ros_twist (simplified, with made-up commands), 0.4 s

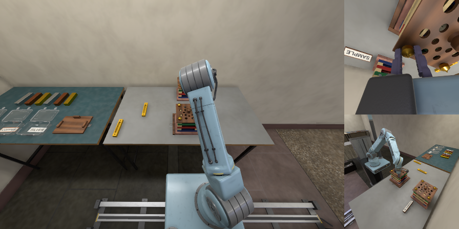R 610 1 160, 0 1 -100, -67 74 1, 24. Base. Camera 19 184 713, 66 0 -75, 0 -100 0

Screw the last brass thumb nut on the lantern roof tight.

twist: {linear: {x: -0.023, y: -0.008, z: 0.000}, angular: {x: -0.01, y: 0.02, z: -2.19}}
gripper: {position: 0.015}
cmd_vel: {linear: {x: 0.000, y: 0.000}, angular: {z: 0.000}}
